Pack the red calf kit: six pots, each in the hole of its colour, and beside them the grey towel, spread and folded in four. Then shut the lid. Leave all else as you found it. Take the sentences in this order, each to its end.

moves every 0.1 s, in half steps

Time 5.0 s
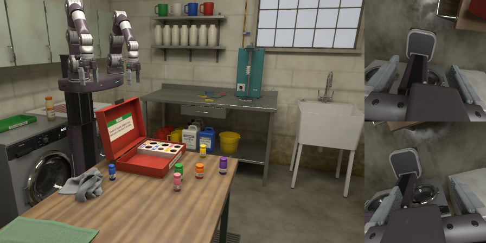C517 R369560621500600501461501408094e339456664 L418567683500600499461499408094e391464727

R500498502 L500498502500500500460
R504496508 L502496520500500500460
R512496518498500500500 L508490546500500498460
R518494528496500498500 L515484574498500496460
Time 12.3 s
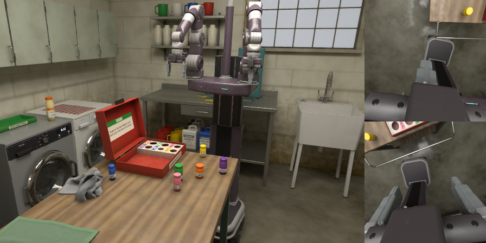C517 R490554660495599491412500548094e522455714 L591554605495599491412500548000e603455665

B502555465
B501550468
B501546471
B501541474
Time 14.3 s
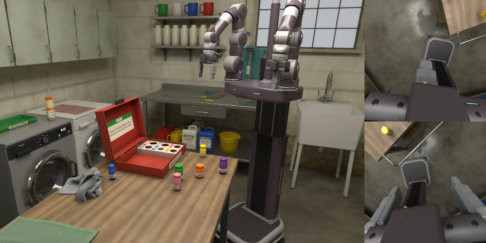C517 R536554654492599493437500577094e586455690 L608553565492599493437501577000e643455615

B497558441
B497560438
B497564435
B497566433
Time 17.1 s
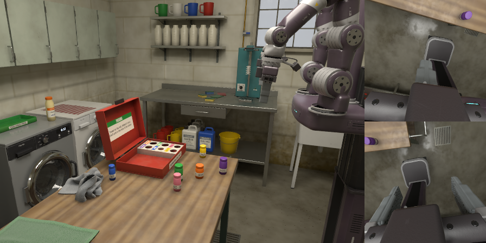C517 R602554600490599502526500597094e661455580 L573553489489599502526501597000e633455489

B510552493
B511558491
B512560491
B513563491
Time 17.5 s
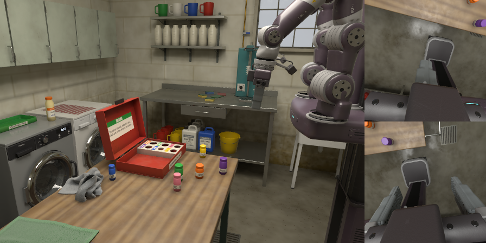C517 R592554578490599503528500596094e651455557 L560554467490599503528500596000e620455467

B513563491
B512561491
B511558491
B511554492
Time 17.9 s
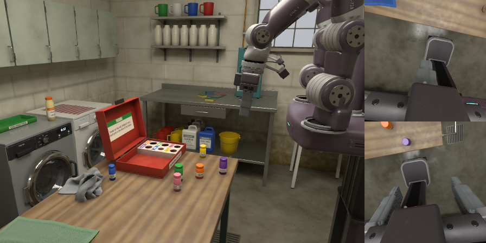C517 R580554554490599503531500595094e639455532 L545554445490599503531500595000e606455444

B510548493
B508541494
B506532495
B504523496
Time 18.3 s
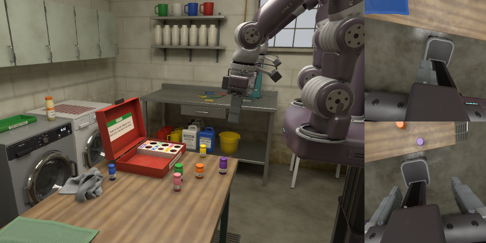C517 R572554538490599504533500594094e631455516 L535554430490599504533500594000e596455428

B502512498
hold
hold
hold
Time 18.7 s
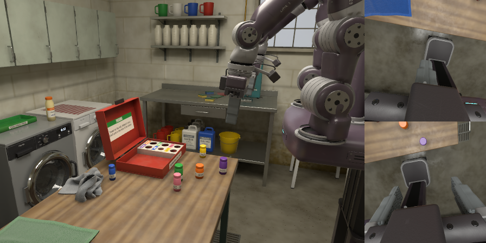C517 R571554537490599504533500594094e630455513 L534554428490599503533500594000e595455425

hold
hold
R490522498502500500460
R482550504502500500460
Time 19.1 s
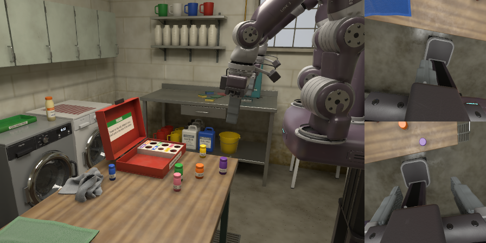C517 R571556537490599504533499594078e628455514 L534554428490599503533500594000e594455425

R476572510500502500474
R472586514
R470596514
R468594512
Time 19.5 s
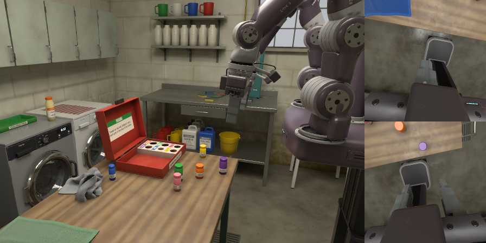C517 R565575539491600504534499594052e607459522 L534554428490599503533500594000e594455425

R468594510500502502500
R470594510
R470594510
R470594512e424576531 Le500498500
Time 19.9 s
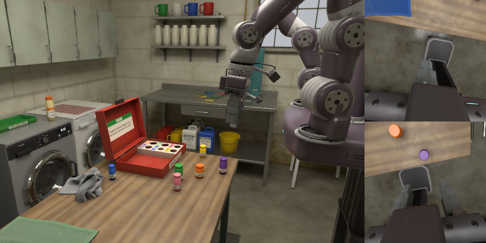C517 R558596541491600504535500594052e585472531 L533554428490599503533500594000e594455425

R470594512e434584527 Le498498500
R472592512500502502500e448588520 Le498498498
R472592510e462590514 Le496500500
R474584510502502502500e472586510 Le498500502
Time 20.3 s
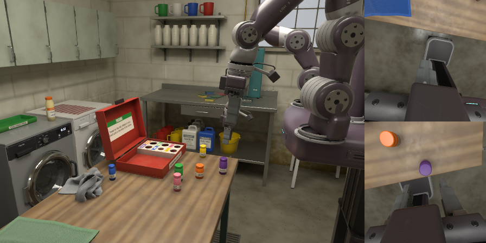C517 R552617544491600503536500593052e573491535 L533554428490599503533500594000e594455425

R480566508e480568506 Le498500500
R486546506e484548506
R494522502e492524504
hold
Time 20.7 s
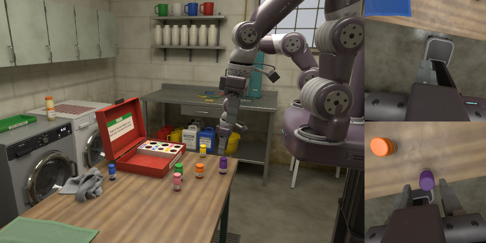C517 R548628545491600504536500593052e570502537 L533554428490599503533500594000e595455425

R502498500
hold
hold
R508520498
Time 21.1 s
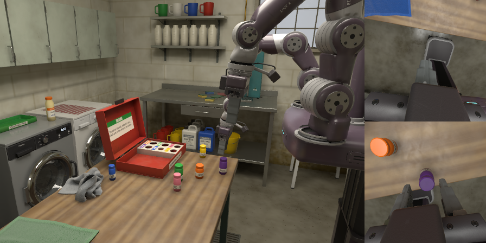C517 R548628545491599504536499593052e571503536 L534554428490599503533500594000e595455425

R514542496498500500500
R510546496
R504542498
R502524500502500502500
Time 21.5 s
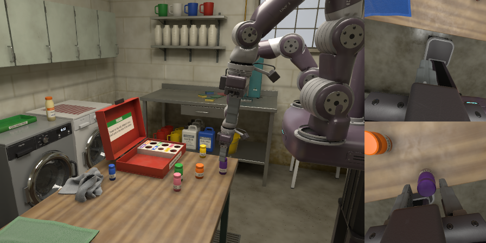C517 R550638544491600503536500593052e569512537 L533554428490599503533500594000e595455425

R502506500
hold
hold
hold
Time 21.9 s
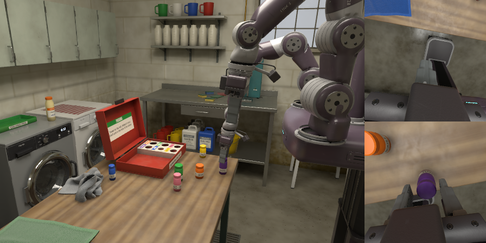C517 R550639544490599504536500593052e572513536 L534554428490599503533500594000e595455425

hold
hold
R504498500
hold
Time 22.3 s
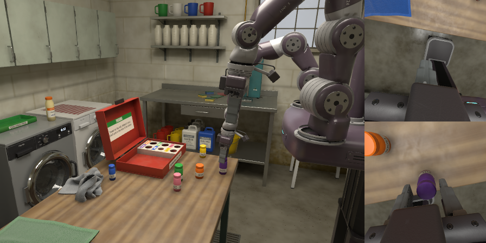C517 R550639544490599504536500593052e572513536 L533554428490599503533500594000e595455425

hold
hold
hold
R502498498500500500479
hold
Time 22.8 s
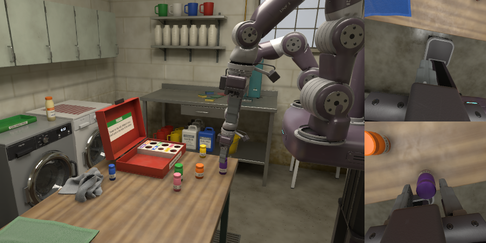C517 R550639544490599504536500593051e572513536 L533554428490599503533500594000e595455425

R502498500
hold
R502484500
R502456500
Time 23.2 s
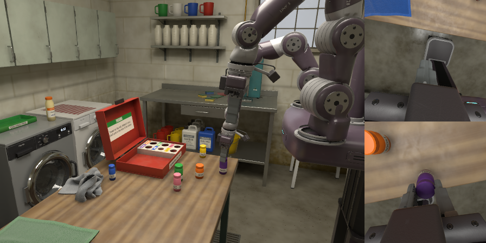C517 R550639544490599504536500593035e572512536 L533554428490599503533500594000e595455425

R498428500e494430502 Le500498500
R494410504e484410508 Le500496500
R476424516e474426514 Le498496500
R450454532500502498500e474466518
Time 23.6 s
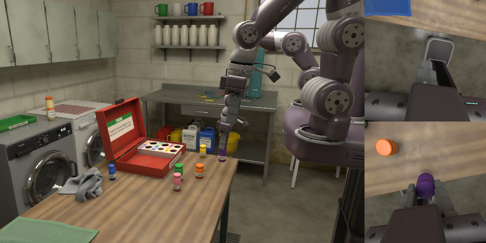C517 R547621546490599504536500593035e569495537 L534554428490599503533500594000e594455425

R428482547500504498500 Le500502500
R418494553500504500500
R418498555500504502500
R416498555500504502500
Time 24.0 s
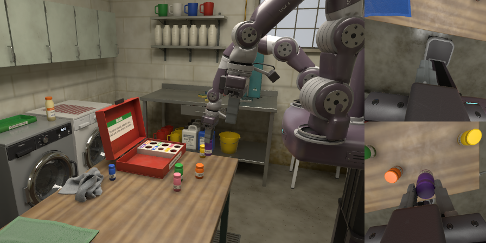C517 R530619557492600504539500592035e565499542 L533554428490599503533500594000e594455425

R418498555502504502500
R420498553502504502500
R426500547
R442500536502502502500
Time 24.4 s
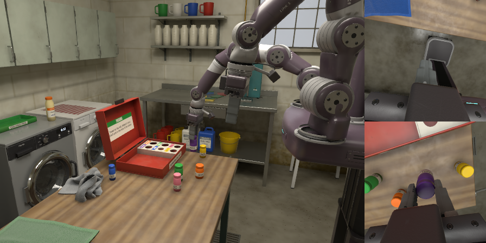C517 R512620568492600504541500591035e560510546 L533554428490599503533500594000e595455425

R462498524
R484496512
hold
hold
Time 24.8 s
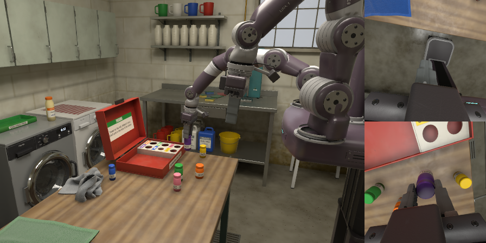C517 R506620572491599505542500591035e558515547 L533554428490599503533500594000e595455425

R502498498
B502499500
B509498500
B519496501
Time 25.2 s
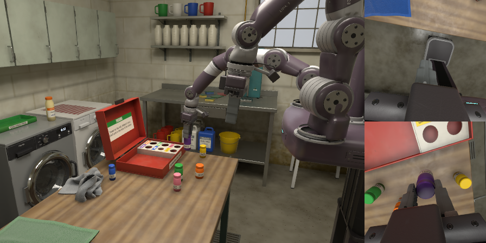C517 R506620572491599505542499591035e557515548 L533554429490599503533500594000e593455426

B531493501
B541491501
B548490502
B552489502
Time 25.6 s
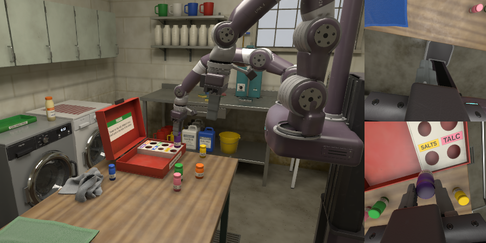C517 R490620581491599505542499591035e542515557 L518554438490599503533500594000e578455435

B555488502
B555488502
B552489502
B547490501
